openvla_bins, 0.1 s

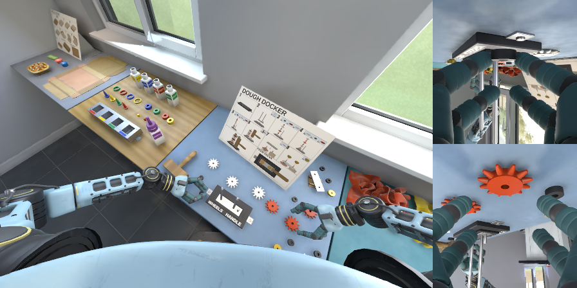R 320 298 580, -64 45 62, 4 82 -57, 57, tips 19 -37 131, 19 37 131, -19 36 131, -19 -37 131. L -60 206 649, 85 36 38, 9 -82 56, 19, tips 18 16 131, 19 -19 131, -19 -12 130, -19 13 130. Base. Camera 703, 0 -56 -83

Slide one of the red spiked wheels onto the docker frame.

128 128 128 128 128 128 131 128 128 128 128 128 128 128 128 128 128 128 128 135 119 110 128 131 133 8 128 128 128 128 128 128 128 128 128 128 128 128 128 128 128
